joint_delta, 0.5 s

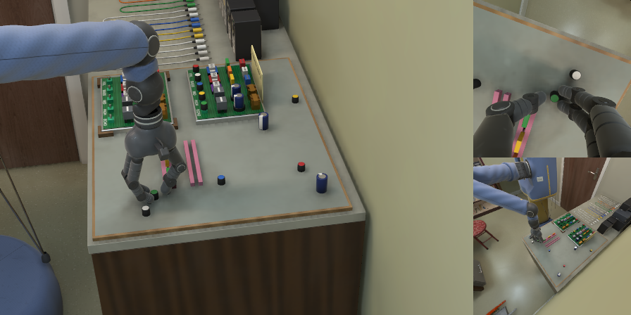R joints 114 52 -126 115 -69 6 -53, 674 -351 34, 0 0 -100, -92 -40 1, 20, tips 0 -22 176, 15 21 178, -15 21 178. Torso joints 607. Base. Camera 878 -1715 1112, -1 81 -59, 100 0 -3

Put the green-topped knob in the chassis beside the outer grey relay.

R500500500500500500500484t500508500i500492500m500490500 B500500500
